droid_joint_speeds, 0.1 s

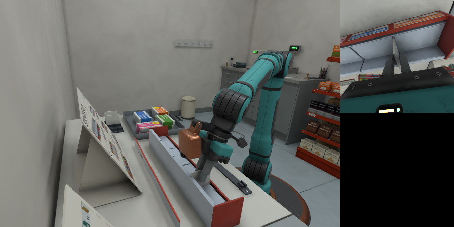R joints -9 -1 104 -12 59 35, 709 64 83, 33 -13 -94, 36 93 0, 17. Base. Camera 1144 365 455, -67 -67 -33, -72 70 3

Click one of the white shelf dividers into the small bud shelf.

[0.00, -0.01, -0.02, 0.00, 0.03, -0.01, 0.75, 0.000, 0.000, 0.00]
